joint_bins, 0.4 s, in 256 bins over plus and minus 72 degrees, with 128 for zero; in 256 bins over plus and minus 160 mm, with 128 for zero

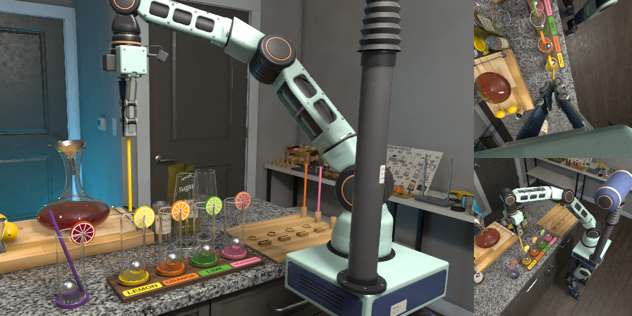R joints -23 36 57 52 -31 104 156, 384 411 1311, 0 0 -100, -100 1 0, 6. Torso joints 425. Base. Camera -521 728 1397, 81 -56 -16, -57 -82 2

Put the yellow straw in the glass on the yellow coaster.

127 128 128 128 128 127 128 0 128 128 128 128
